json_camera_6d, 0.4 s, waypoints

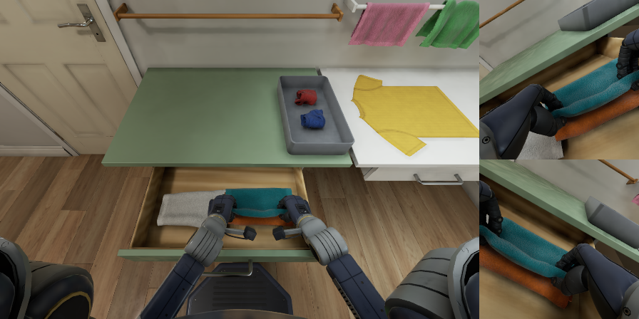R 145 183 683, -21 42 88, 0 -90 43, 5, tips 15 36 125, 21 56 126, 4 56 125, -12 57 120, -28 51 109. L -23 179 678, 21 41 89, 0 91 -42, 5, tips 16 -38 124, 22 -58 126, 4 -58 124, -13 -54 122, -27 -55 109. Base. Head 0 55. Camera 1381, 0 -57 -82
{"right": {"position": [0.145, 0.183, 0.683], "rotation": [-0.978, -0.093, -0.186, 0.005, -0.904, 0.428], "gripper": 0.005, "thumb": [0.015, 0.036, 0.125], "index": [0.021, 0.056, 0.126], "middle": [0.004, 0.056, 0.125], "ring": [-0.012, 0.057, 0.120], "little": [-0.028, 0.051, 0.109]}, "left": {"position": [-0.023, 0.179, 0.678], "rotation": [0.978, -0.090, -0.190, 0.001, 0.906, -0.423], "gripper": 0.005, "thumb": [0.016, -0.038, 0.124], "index": [0.022, -0.058, 0.126], "middle": [0.004, -0.058, 0.124], "ring": [-0.013, -0.054, 0.122], "little": [-0.027, -0.055, 0.109]}, "base": [0.000, 0.000, 0.000], "head": [0.000, 0.961]}

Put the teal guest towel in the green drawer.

{"right": {"position": [0.146, 0.183, 0.679], "rotation": [-0.980, -0.105, -0.170, -0.005, -0.839, 0.544], "gripper": 0.013, "thumb": [0.015, 0.033, 0.125], "index": [0.021, 0.061, 0.125], "middle": [0.004, 0.061, 0.125], "ring": [-0.012, 0.060, 0.121], "little": [-0.028, 0.062, 0.109]}, "left": {"position": [-0.025, 0.180, 0.676], "rotation": [0.978, -0.109, -0.179, 0.001, 0.857, -0.516], "gripper": 0.013, "thumb": [0.015, -0.032, 0.124], "index": [0.021, -0.062, 0.125], "middle": [0.004, -0.062, 0.125], "ring": [-0.013, -0.063, 0.122], "little": [-0.028, -0.063, 0.109]}, "base": [0.000, 0.000, 0.000], "head": [0.000, 0.961]}
